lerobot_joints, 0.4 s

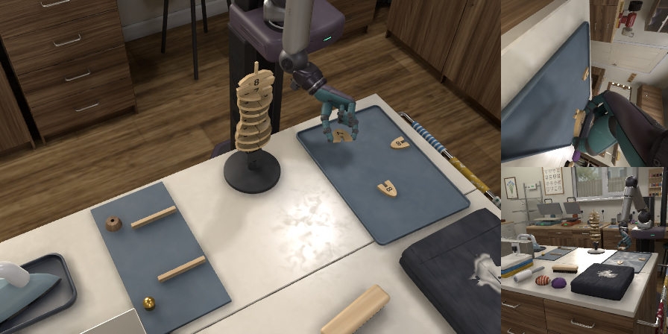R joints 26 33 -5 134 -56 -55 -58, 483 -102 948, 76 -35 -54, 37 93 -8, 32, tips 14 14 125, 15 77 125, 6 45 62, -10 43 56, -22 42 50. Torso joints 714. Base. Camera 1192 -831 1950, -56 35 -75, 52 85 1
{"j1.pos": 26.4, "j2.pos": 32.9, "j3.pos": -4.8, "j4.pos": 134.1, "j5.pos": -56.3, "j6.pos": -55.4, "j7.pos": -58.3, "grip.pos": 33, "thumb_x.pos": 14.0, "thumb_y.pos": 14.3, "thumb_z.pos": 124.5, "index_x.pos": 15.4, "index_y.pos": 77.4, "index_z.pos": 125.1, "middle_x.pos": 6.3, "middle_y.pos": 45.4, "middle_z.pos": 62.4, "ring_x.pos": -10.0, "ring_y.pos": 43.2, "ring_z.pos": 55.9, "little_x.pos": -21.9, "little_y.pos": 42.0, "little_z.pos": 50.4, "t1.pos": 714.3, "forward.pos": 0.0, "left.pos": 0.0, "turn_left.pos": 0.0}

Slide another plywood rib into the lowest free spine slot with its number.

{"j1.pos": 8.1, "j2.pos": 16.0, "j3.pos": -5.8, "j4.pos": 138.5, "j5.pos": 0.1, "j6.pos": -41.5, "j7.pos": -75.2, "grip.pos": 17, "thumb_x.pos": 14.6, "thumb_y.pos": 26.5, "thumb_z.pos": 123.3, "index_x.pos": 16.5, "index_y.pos": 64.8, "index_z.pos": 123.2, "middle_x.pos": 6.3, "middle_y.pos": 45.4, "middle_z.pos": 62.3, "ring_x.pos": -10.2, "ring_y.pos": 43.4, "ring_z.pos": 55.7, "little_x.pos": -21.5, "little_y.pos": 42.0, "little_z.pos": 50.3, "t1.pos": 714.3, "forward.pos": 0.0, "left.pos": 0.1, "turn_left.pos": 0.0}
